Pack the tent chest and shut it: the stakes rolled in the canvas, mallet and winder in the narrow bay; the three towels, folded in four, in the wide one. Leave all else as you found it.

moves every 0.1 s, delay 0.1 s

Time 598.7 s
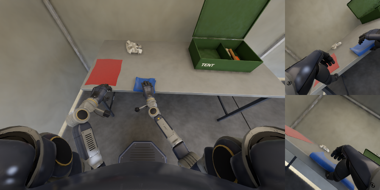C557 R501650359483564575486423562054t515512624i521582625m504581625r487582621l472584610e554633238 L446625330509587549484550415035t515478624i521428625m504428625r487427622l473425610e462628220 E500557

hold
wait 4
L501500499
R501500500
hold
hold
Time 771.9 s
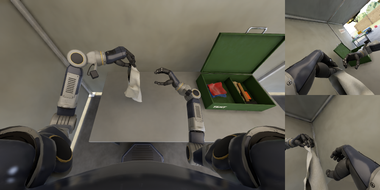C557 R520612350403520512498439579043t515518624i521576625m504576625r488576622l472578609e564631249 L486583348560576524429565472000t515459625i525450626m504451626r488453622l472451609e408611278 E500557

R494543488474499511500e479503484
R494542486475499509500e483501484
R496539485478499508500e487500485
R497534485481499507500
R498528486484500505500
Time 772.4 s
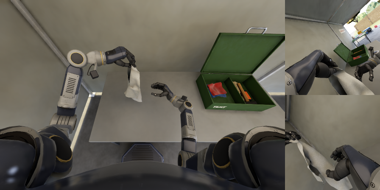C557 R517636342400503504503485599043t515518624i521576625m504576625r488576622l472578609e552633239 L486583348560576524429565472000t515459625i525450626m504451626r488453622l472451609e408611279 E500557

R499522487487500503500
R499515490491500502500
R499509494495499501500
hold
R501500499500500500500
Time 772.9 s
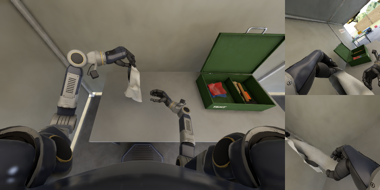C557 R516643338400500503503500600043t515518624i521576625m504576625r488576622l472578609e549632236 L486583348560576524429565472000t515459625i525450626m504451626r488453622l472451609e408611279 E500557

hold
hold
R500499499
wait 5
R496500497
R491500495r500499500l500499500
R487499494t500505500i500498500m500498500
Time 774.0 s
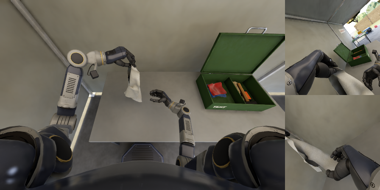C557 R514644337400500503503500600043t515518624i521576625m504576625r488576622l472578609e549632234 L486583348560576524429565472000t515459625i525450626m504451626r488453622l472451609e408611279 E500557

R485499493t500502500r500498500l500498500
R484500493t500506500i500498500
R483500493t500501500i500498500m500498500r500498499l501498500
R484499494t500505499
R485500495t500499500r500499500
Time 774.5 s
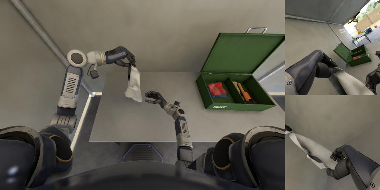C557 R505644334400500503503500600035t515523624i521573625m504573625r488573621l473575609e547632230 L486583348560576524429565472000t515459625i525450626m504451626r488453622l472451609e408611279 E500557

R487500496
R488499497t500498500i500501500r500499500l500499500
R489499497t500499500i500499500
R489500498
R489500498i500499500
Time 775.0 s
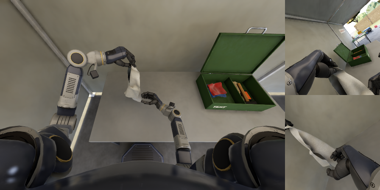C557 R498644333400500503503500600035t515522624i521572625m504573625r488572621l473574609e547631229 L486583348560576524429565472000t515459625i525450626m504451626r488453622l472451609e408611279 E500557

R490500498i500501500
R490499498t500504500i500499500m500498500
R490499498t500499500i500501500m501500500
R491499498t500504500i500498500m500499500
R492500498t500498500i500500501
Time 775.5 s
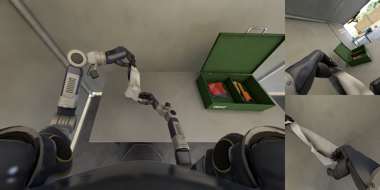C557 R493644333400500503503500600033t515523624i521572625m504572625r488572621l473574609e548631229 L486583348560576524429565472000t515459625i525450626m504451626r488453622l472451609e408611279 E500557

R493500499
R494499499
R496499499
R497500499i500500499
hold
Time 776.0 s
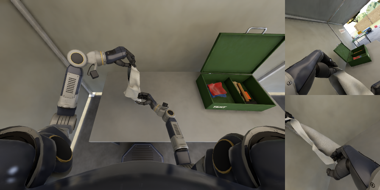C557 R490644332400500503503500600034t515522624i521571626m504571625r488572621l473574609e548632229 L486583348560576524429565472000t515459625i525450626m504451626r488453622l472451609e408611279 E500557

hold
hold
hold
hold
R501499498
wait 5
R499499499t500502500m500499500r500494500l500494500
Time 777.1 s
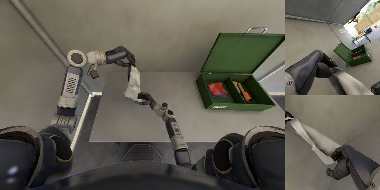C557 R490644332400500503503500600034t515522624i521572625m504571625r488572621l473574609e548631229 L486583348560576524429565472000t515459625i525450626m504451626r488453622l472451609e408611279 E500557

R497498499t500507499i500497500m500498500
R495498499t500502500i500499500m500499500r500496500l500496500
R495498499t500506499i500497499m500498499r500498500l500498500
R497498500t500498501i500500501m501500500r500503500l500503500
R498498500t500500501i500498500m500498500r500501500l500501500
